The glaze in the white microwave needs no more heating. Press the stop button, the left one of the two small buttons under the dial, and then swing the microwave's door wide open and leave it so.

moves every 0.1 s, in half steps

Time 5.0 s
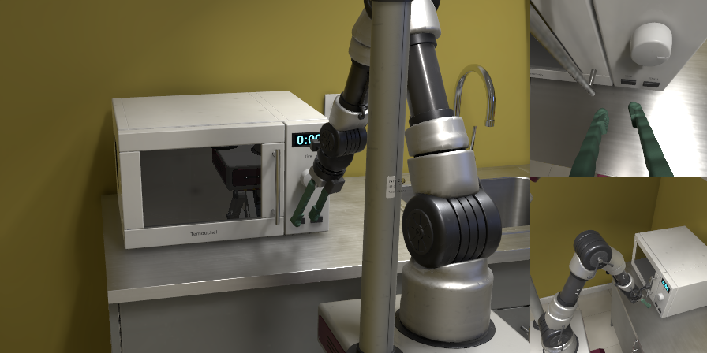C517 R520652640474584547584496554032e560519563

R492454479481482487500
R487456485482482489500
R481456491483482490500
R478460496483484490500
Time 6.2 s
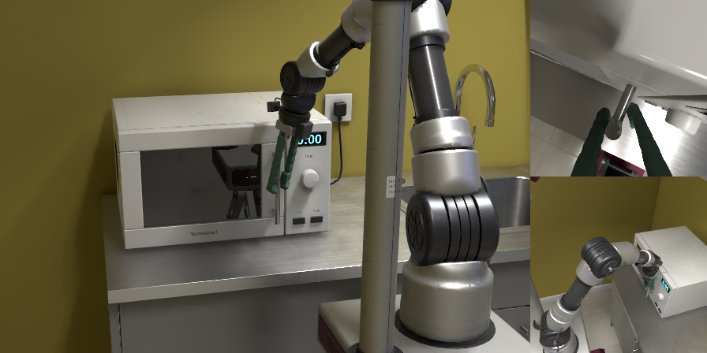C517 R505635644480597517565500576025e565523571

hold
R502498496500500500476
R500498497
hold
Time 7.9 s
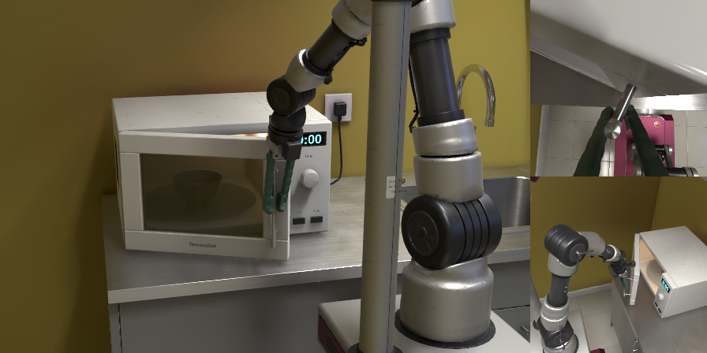C517 R502635607488596524589500545011e561513543

R458498397498532501500
R450498398498532501500
R444498402498530501500
R436498405498532501500
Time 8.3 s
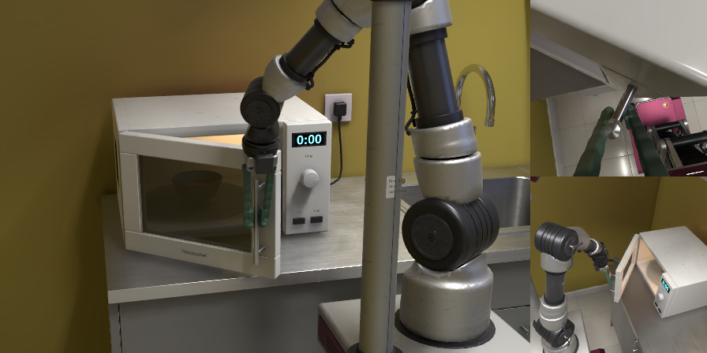C517 R493635586495596526598499522011e557513536

R431498412498532501500
R423496415500530503500
R418496421500530503500
R414496426500532503500
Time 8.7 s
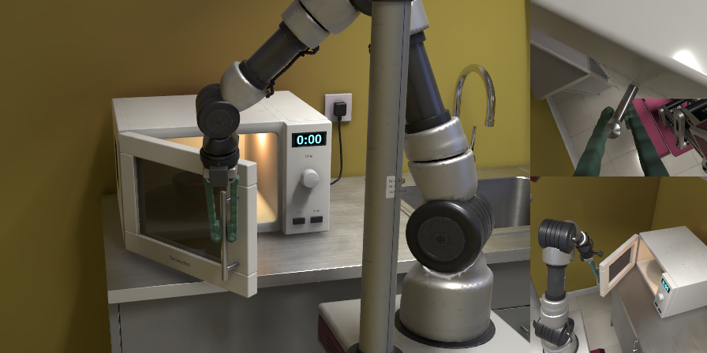C517 R478635568502596526600499497011e544516535

R409496433500532503500
R405496440500530503500
R401496446500530503500
R397496454500530503500
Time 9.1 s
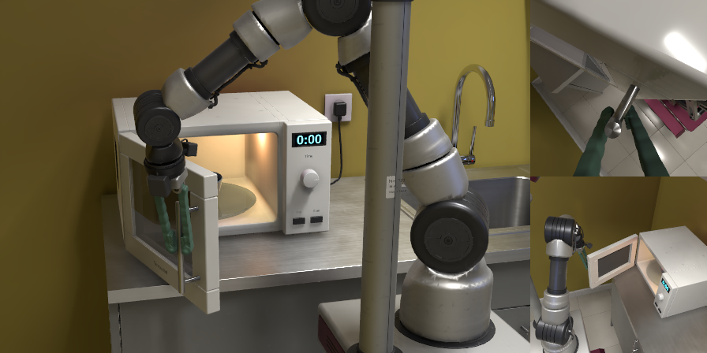C517 R458635554508596525596499473011e527524534

R395496460500532503500
R396494469501530504500
R396494476501530504500
R405494482501526504500
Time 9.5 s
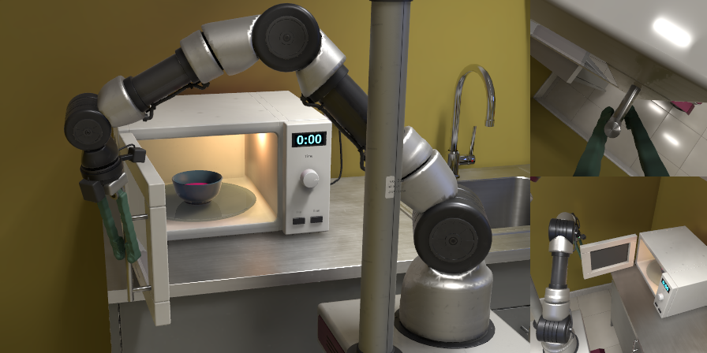C517 R436635547514596523587499450011e507538531

R424494491501520504500
R446494494500514503500
R472494498500508503500
R492494499
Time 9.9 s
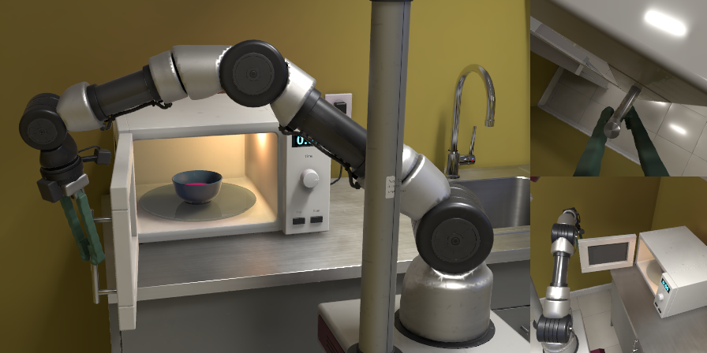C517 R424635545516597520580499440011e497549529

hold
hold
R502494499501500502523
hold
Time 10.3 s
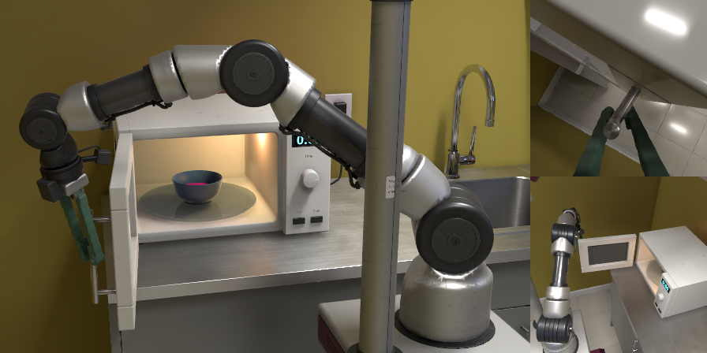C517 R423635546515597520580500440013e497548530

hold
hold
R499500491
R489492468
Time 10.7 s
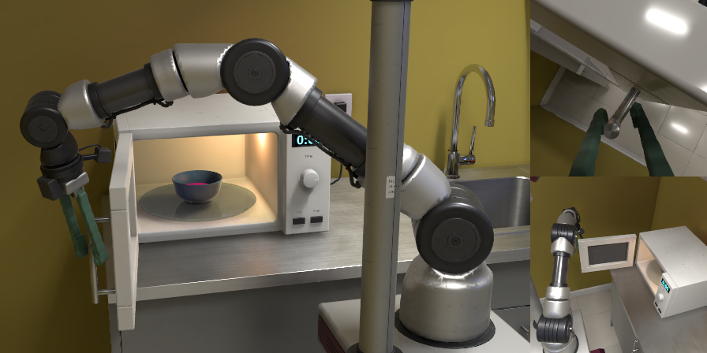C517 R423634545515597521580501440034e497548529

R479486441500500500507
R482478417
R496470402502500499522
R513462402
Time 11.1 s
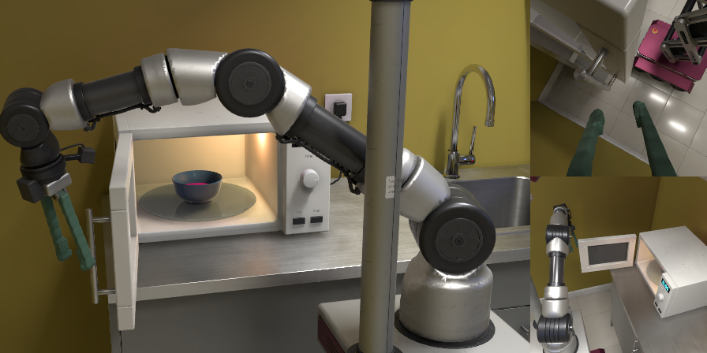C517 R420629529515597521580500440055e495551521

R524464406500500500515e508488484
R527468418
R527474438
R516484464
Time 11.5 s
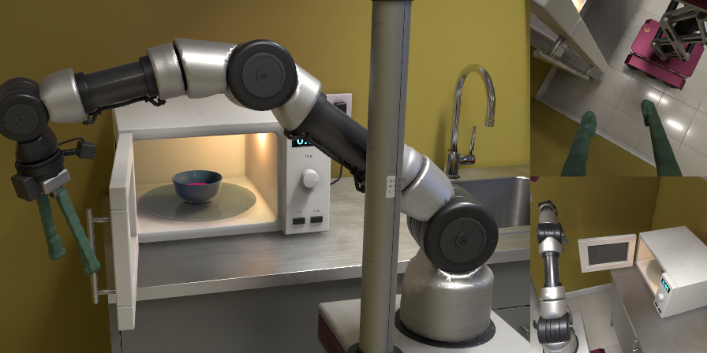C517 R425622513515597521580501440070e499547514

R505496486
hold
hold
hold
